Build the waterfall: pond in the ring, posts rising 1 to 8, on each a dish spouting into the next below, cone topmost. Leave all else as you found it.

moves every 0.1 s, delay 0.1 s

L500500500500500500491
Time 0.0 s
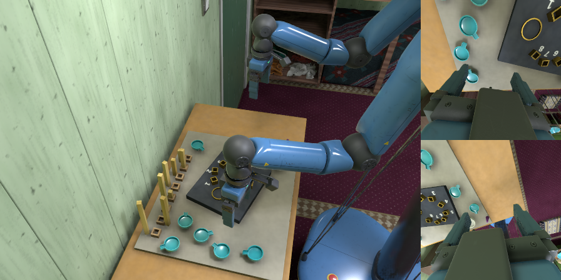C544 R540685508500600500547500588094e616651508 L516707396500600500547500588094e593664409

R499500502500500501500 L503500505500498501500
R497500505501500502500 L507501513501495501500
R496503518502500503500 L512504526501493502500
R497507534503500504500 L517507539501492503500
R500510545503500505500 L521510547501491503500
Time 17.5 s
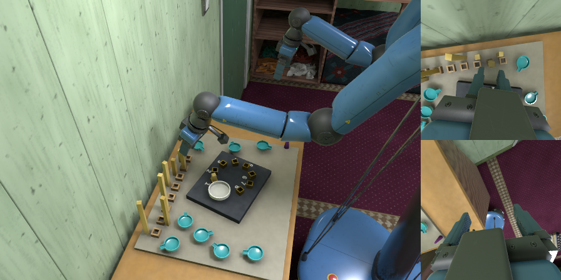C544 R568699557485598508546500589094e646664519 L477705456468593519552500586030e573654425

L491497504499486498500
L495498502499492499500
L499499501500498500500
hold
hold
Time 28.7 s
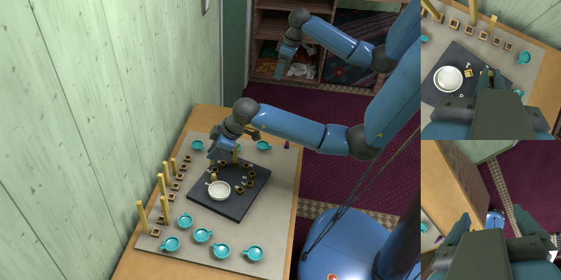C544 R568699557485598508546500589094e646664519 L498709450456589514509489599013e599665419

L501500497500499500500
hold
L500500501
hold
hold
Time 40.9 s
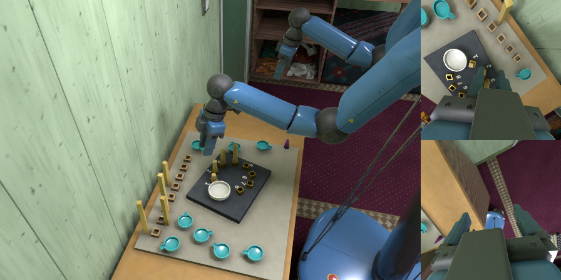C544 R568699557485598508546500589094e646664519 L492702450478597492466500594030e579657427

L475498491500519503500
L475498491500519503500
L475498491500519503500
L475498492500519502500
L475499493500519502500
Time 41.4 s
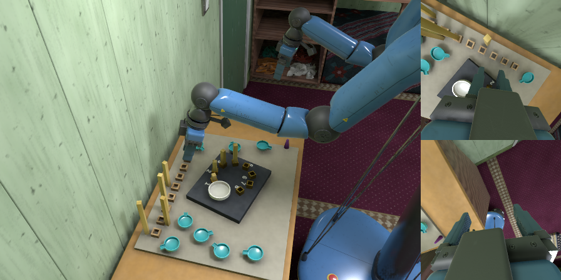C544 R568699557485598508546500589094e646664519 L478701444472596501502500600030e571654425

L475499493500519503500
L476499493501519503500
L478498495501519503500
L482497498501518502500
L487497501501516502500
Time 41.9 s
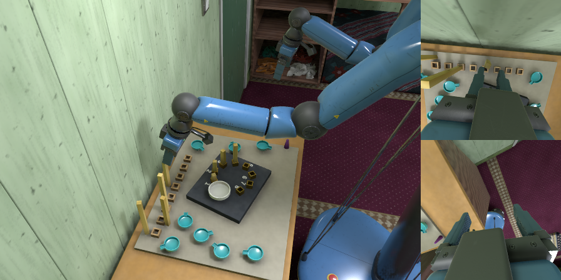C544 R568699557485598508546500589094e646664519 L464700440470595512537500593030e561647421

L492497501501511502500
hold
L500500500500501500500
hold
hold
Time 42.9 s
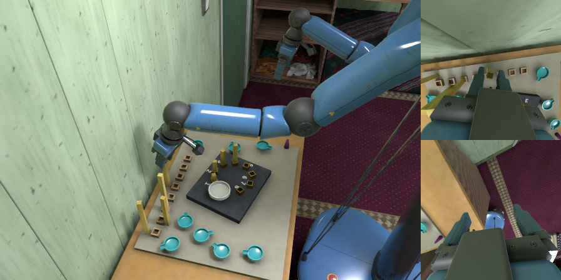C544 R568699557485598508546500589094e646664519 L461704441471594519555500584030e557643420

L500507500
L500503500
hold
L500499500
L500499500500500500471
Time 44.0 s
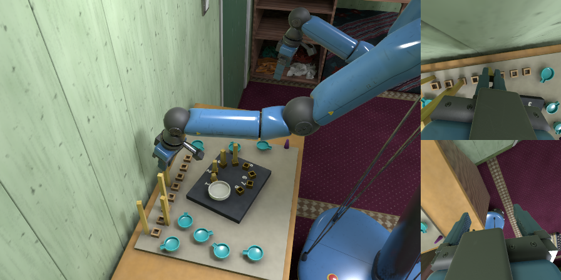C544 R568699557485598508546500589094e646664519 L461708441472594519555500584013e556643420

L500494500
L500490500
L501485500
L502481499
L510477496500500499500
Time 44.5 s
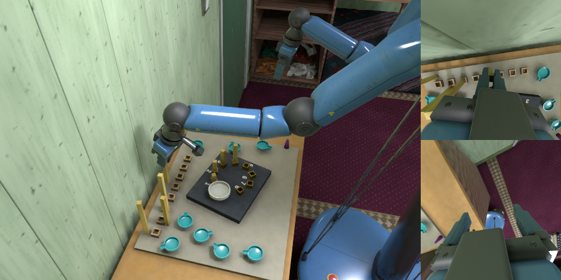C544 R568699557485598508546500589094e646664519 L461703441471594519555500584013e557643420

L519475492500499498500
L531477488500499497500
L542481486501499497500
L548488486501498497500
L550494487501498496500
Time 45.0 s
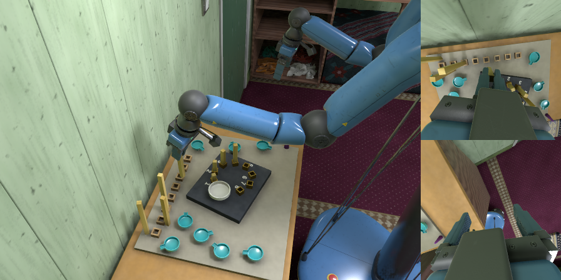C544 R567699557485599508546500589094e646664519 L476691436474595519553497585013e567652418

L551498491500499496500
L551500496500499496500
L551501504501498496500
L550501513501498496500
L546502523501499497500
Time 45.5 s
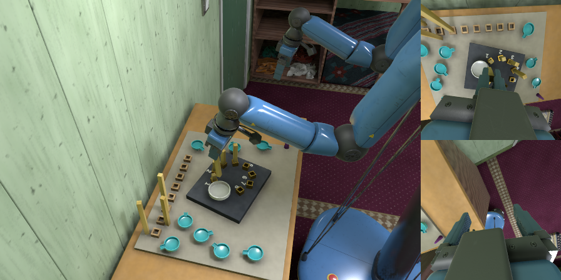C544 R568699557485599508546500589094e646664519 L504690435479596520550493587013e588662416

L540504530501499497500
L534507532501499496500
L529508530501499496500
L520509522501499497500
L511509513501499498500
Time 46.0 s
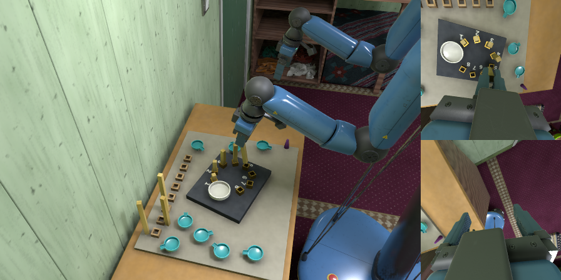C544 R568699557485598508546500589094e646664519 L522693451485597520547489588013e602666417

L505506505
hold
hold
hold
L498506500
L496511499
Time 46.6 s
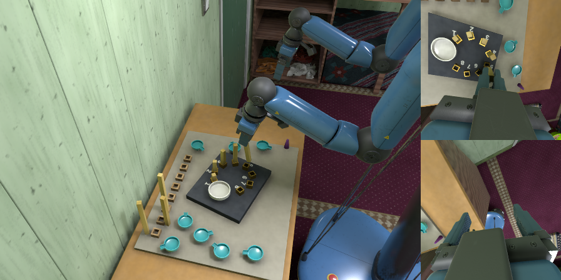C544 R568699557485598508546500589094e646664519 L524695453486597521546488588013e604666417

L496510499
L496505499
L496503498
L497502499
L502502500499500505500
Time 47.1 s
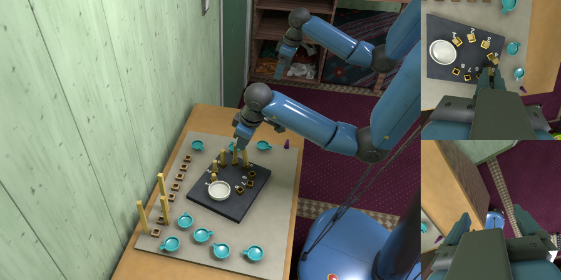C544 R568699557485598508546500589094e646664519 L522700452486597521546488588013e603666417

L507502502498500510500
L510504502497500512500
L509506502497500510500
L506508501498500506500
L502508500
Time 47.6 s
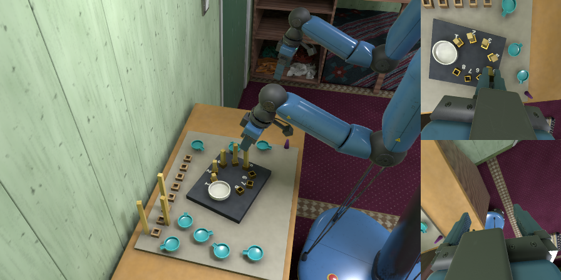C544 R568699557485598508546500589094e646664519 L525702453471594517547499588013e613667415

L500505500
L500502500
hold
hold
L500501500500500499510
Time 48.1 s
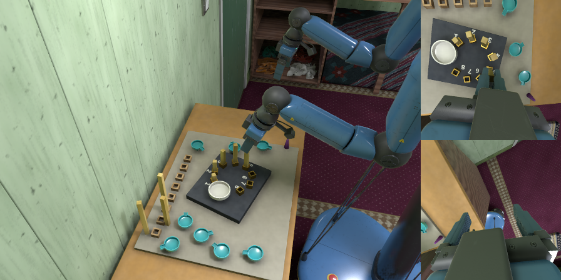C544 R568699557485598508546500589094e646664519 L525704454469594516547500588013e615667414

hold
hold
hold
hold
hold
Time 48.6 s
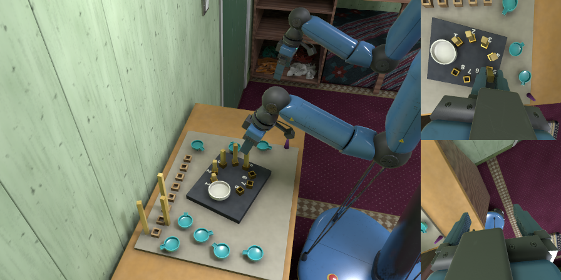C544 R568699557485598508546500589094e646664519 L525704454470594516547500588023e615667414

L501497500
L501492500
L500487500
L500484500
L498482497500499500507
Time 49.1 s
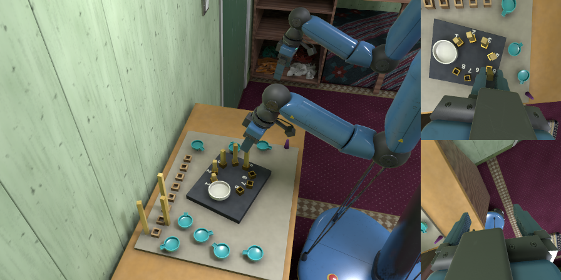C544 R568699557485598508546500589094e646664519 L526701454470594516547500588023e614667414

L495481492
L486483484
L473489476500499500500
L464495471500498500500
L461499471
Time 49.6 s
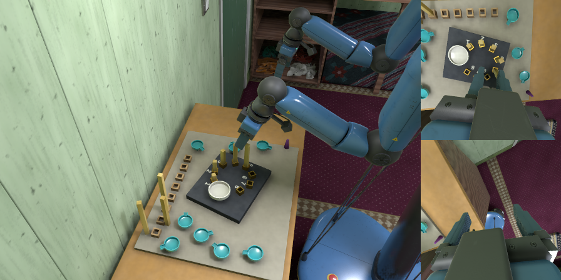C544 R568699557484598508546500589094e646664519 L519692447470594516546500589030e608667416

L460501471500499500500
L460502471500498500500
L461502471
L461501471499499501500
L461501471499498501500
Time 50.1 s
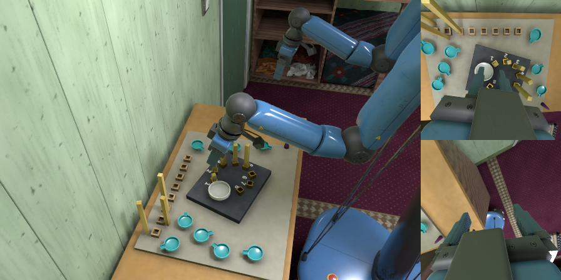C544 R568699557485598508546500589094e646664519 L498693430470594516544499590030e591663415

L461501471
L461501471500498500500
L461501470
L463502472500499501500
L466502475499498501500
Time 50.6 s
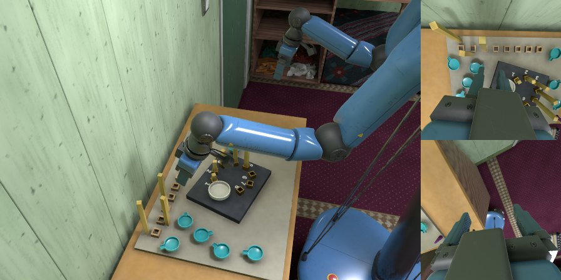C544 R568699557484598508546500589094e646664519 L477694413470594515541499591030e573655410

L472502479
L479501485
L488501492500499501500
L495500497
hold
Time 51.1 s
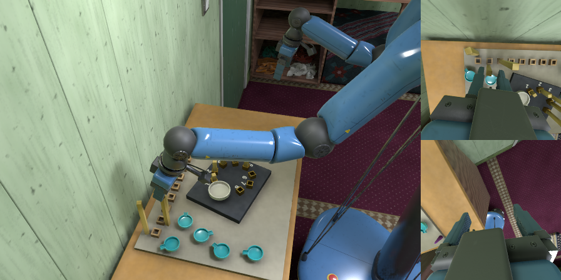C544 R567699557485598508546500589094e646664519 L464695403469594513539500592030e561647405

hold
hold
L500506500
L500512500500501500500
L501516500
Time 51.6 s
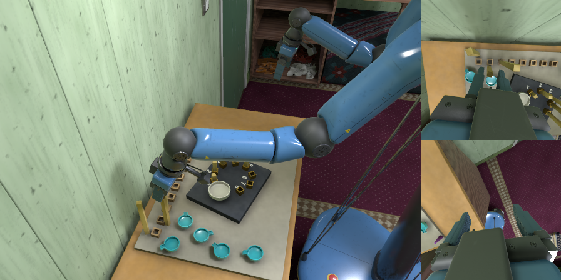C544 R568699557485598508546500589094e646664519 L463696403468594513539500592030e561647405

L501517500
L501514500
L500508500
L500503500
hold
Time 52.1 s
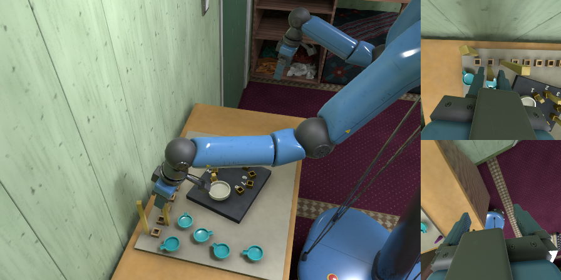C544 R568699557485598508546500589094e646664519 L463704403468594514540500592030e561647405

L500500500500500500471
hold
hold
L501499500
hold
hold
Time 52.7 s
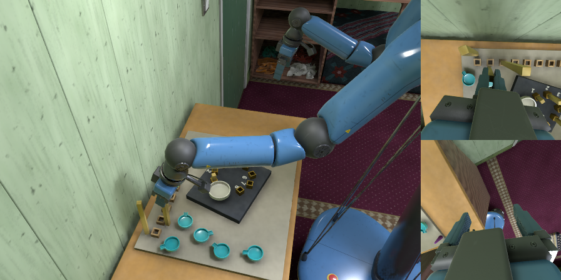C544 R568699557485598508546500589094e646664519 L464704403468594514540500592013e561647405

L500499500
L500495500
L500489500
L500484500
L502481500500499499500
L511479504500495499500
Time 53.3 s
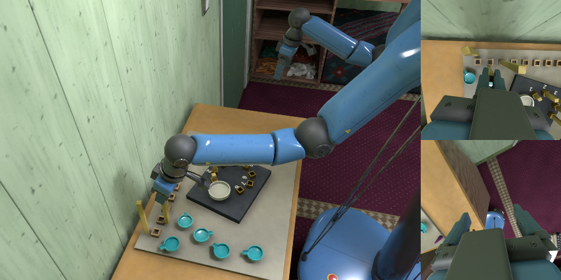C544 R568699557485598508546500589094e646664519 L463700403468594514540500592013e561647405

L523478508501491498500
L535482515501488498500
L542486521502487497500
L545491525502486497500
L545495526502486497500
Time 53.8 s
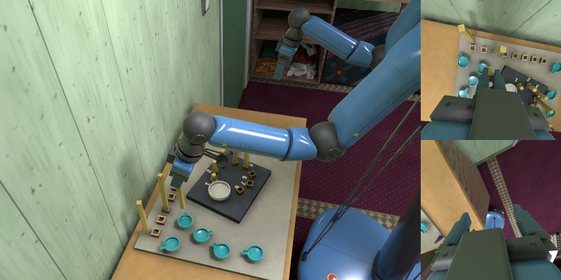C544 R568699557485598508546500589094e646664519 L477690409469595510524498597013e572655409

L545499527502485497500
L545500528502485497500
L545501529502486497500
L544501529503486497500
L544502529503485498500
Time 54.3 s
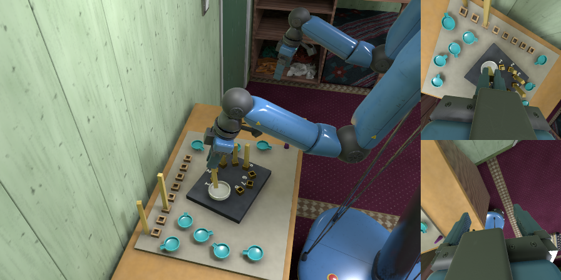C544 R568699557485599508546500589094e646664519 L501688425471596505496494600013e591663415

L543503528503485498500
L541504524503486498500
L538505519503486498500
L530505512503488498500
L522504506502490498500
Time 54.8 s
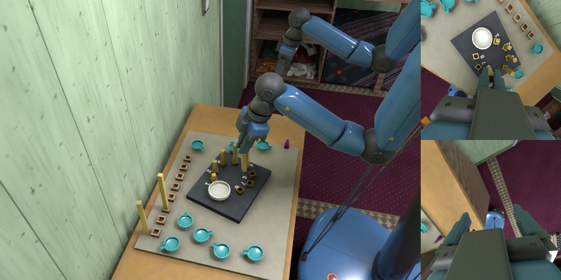C544 R568699557485598508546500589094e646664519 L523690439473596502469489594013e608667416

L511502502501494499500
L503501500
hold
hold
L499505499
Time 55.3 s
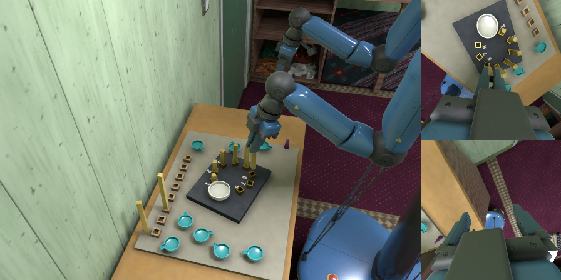C544 R568699557485598508546500589094e646664519 L529691441475597501459488591013e612667415

L499511497
L499509496
L498505495
L498503495
L499503497499500500500
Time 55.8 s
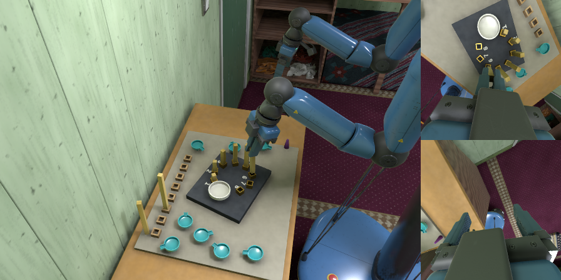C544 R568699557485598508546500589094e646664519 L528695439474597501460488591013e613667414

L502502503496500502500
L504502508492500504500
L505505511489500505500
L504507510490500504500
L503508506494500502500
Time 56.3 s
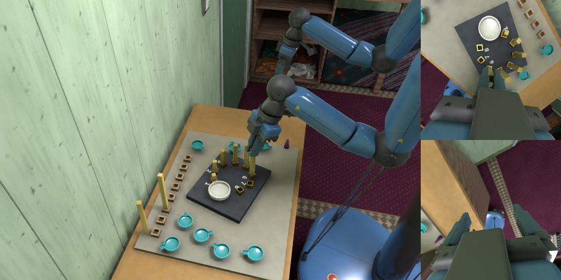C544 R568699557485598508546500589094e646664519 L529696441470595491460496591013e614667414

L501507502
L500505500
hold
hold
hold
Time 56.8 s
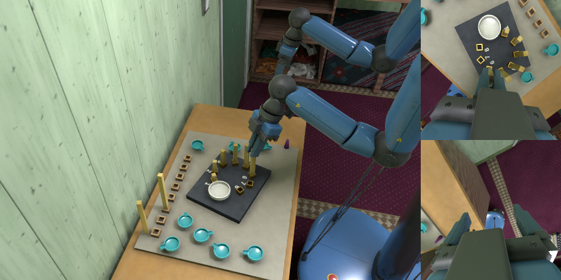C544 R568699557484598508546500589094e646664519 L530699443469594486460500592013e615667414

L500501500500500500510
hold
hold
hold
hold
hold
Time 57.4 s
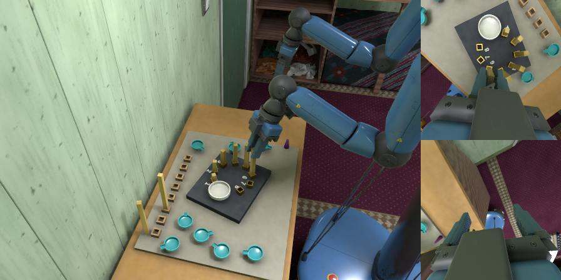C544 R568699557485598508546500589094e646664519 L530699443468594486460500592023e615667414

L500498500
L500494500
L500490500
L500486500
L499483500500500500507
L490483497500502500500
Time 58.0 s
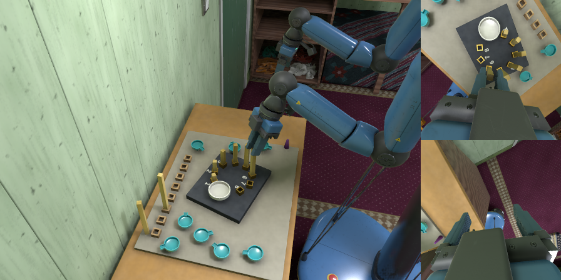C544 R568699557485598508546500589094e646664519 L530695443468594486460500592023e614667415

L478486492500503501500
L467489485499504502500
L460492479499504502500
L457495475499504502500
L457497473499505502500
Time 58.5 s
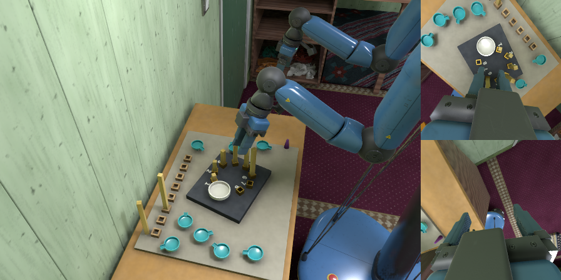C544 R568699557484598508546500589094e646664519 L516688437466593487465500594030e605666418

L458498473500505502500
L458498474500505502500
L458499474499505502500
L457499474499505502500
L457499474500504502500
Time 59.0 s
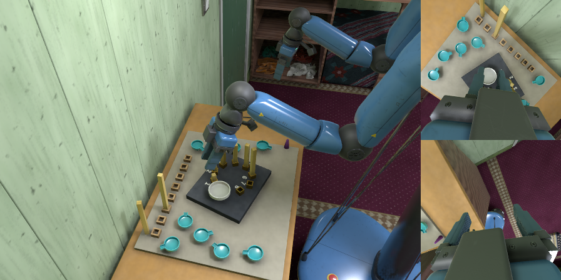C544 R568699557484598508546500589094e646664519 L493688421462592490474500597030e589663417

L457500474500504503500
L457501475499505503500
L457501475499505502500
L457501476500505502500
L457501476500505503500
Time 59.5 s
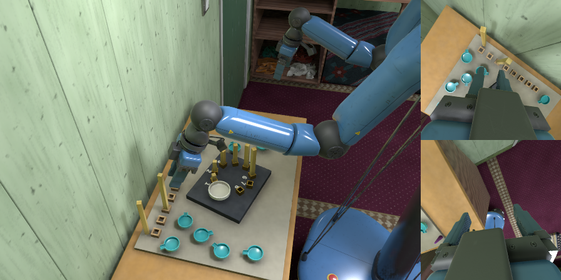C544 R568699557484598508546500589094e646664519 L470688406458590492483500598030e572655412

L459502479500505503500
L464503483500504502500
L473504490500504502500
L483503496500504502500
L493502500
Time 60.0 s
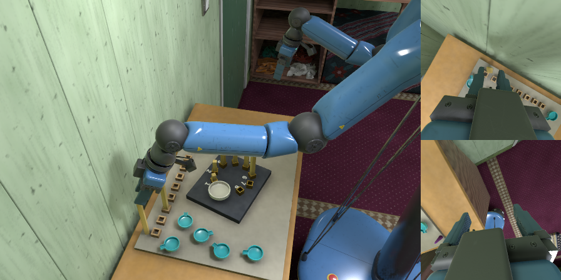C544 R567699557485598508546500589094e646664519 L450689395454589496491500600030e556643406

hold
hold
hold
L500506500500497500500
L499512500500494500500
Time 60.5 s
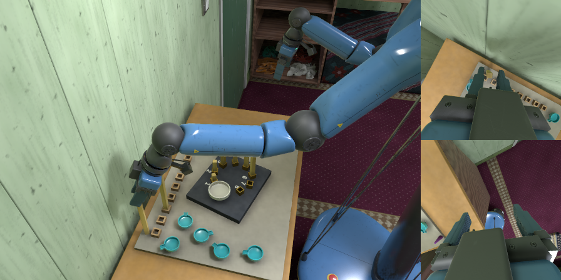C544 R568699557485598508546500589094e646664519 L448690395453588497493500600030e555642406

L500517500500495500500
L500518500500497500500
L501514500
L500507500
L501503500
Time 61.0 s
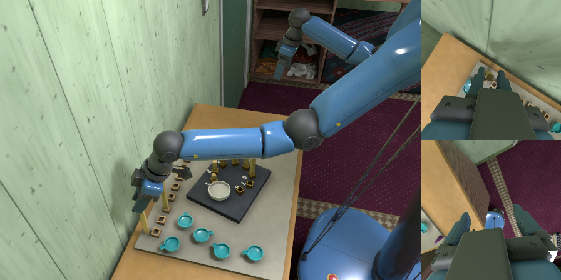C544 R567699557485598508546500589094e646664519 L448698395454588494486500599030e555642406

hold
L500500500500500500471
hold
L500499500
hold
hold
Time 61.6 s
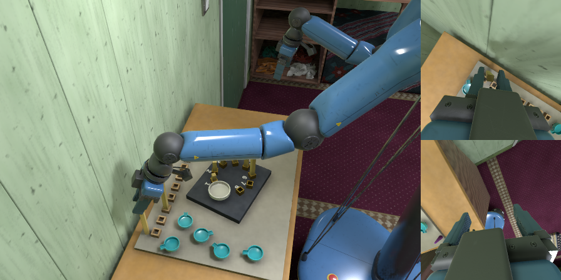C544 R568699557485598508546500589094e646664519 L448699395454588494486500599030e555642406

hold
hold
hold
hold
L501495500
L501490500
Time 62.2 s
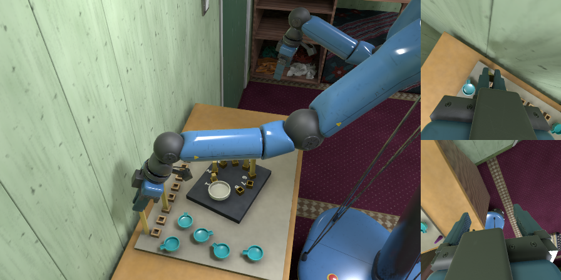C544 R568699557485598508546500589094e646664519 L448699395454588494486500599013e555642406

L500484500
L502480501
L511480506500502500500
L522483512501504499500
L532486519502505498500
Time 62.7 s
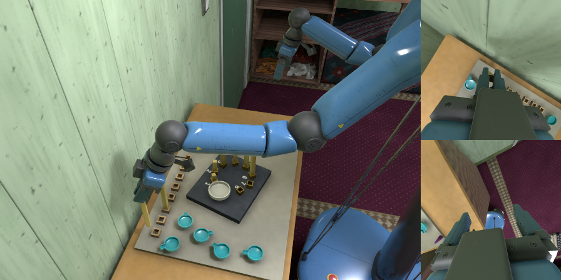C544 R567699557485599508546500589094e646664519 L451690397454589495488500599013e557644407

L540489524502506498500
L543492526502506498500
L543495526502506498500
L542497526502506498500
L543498526502506498500
